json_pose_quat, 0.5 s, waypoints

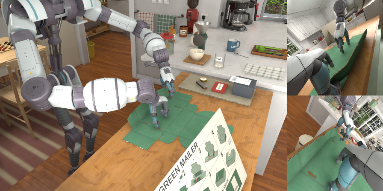R 760 -96 22, 19 -1 -98, 5 100 0, 52, tips 20 8 153, 20 107 154, 8 54 91. L 707 110 36, 19 -17 -97, -71 65 -26, 37, tips 23 -19 141, 23 -97 143, 9 -54 93. Base. Camera 1132 -930 725, -42 74 -52, 88 48 -2
{"right": {"position": [0.760, -0.096, 0.022], "rotation": [0.096, 0.026, 0.995, -0.002], "gripper": 0.052, "thumb": [0.020, 0.008, 0.153], "index": [0.020, 0.107, 0.154], "middle": [0.008, 0.054, 0.091]}, "left": {"position": [0.707, 0.110, 0.036], "rotation": [0.055, -0.400, 0.907, -0.117], "gripper": 0.037, "thumb": [0.023, -0.019, 0.141], "index": [0.023, -0.097, 0.143], "middle": [0.009, -0.054, 0.093]}, "base": [0.000, 0.000, 0.000]}

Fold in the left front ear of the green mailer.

{"right": {"position": [0.761, -0.097, 0.006], "rotation": [0.091, 0.023, 0.996, 0.001], "gripper": 0.049, "thumb": [0.022, 0.010, 0.153], "index": [0.021, 0.106, 0.154], "middle": [0.008, 0.054, 0.092]}, "left": {"position": [0.725, 0.080, 0.047], "rotation": [0.024, -0.227, 0.966, -0.124], "gripper": 0.036, "thumb": [0.022, -0.020, 0.141], "index": [0.023, -0.098, 0.143]}}
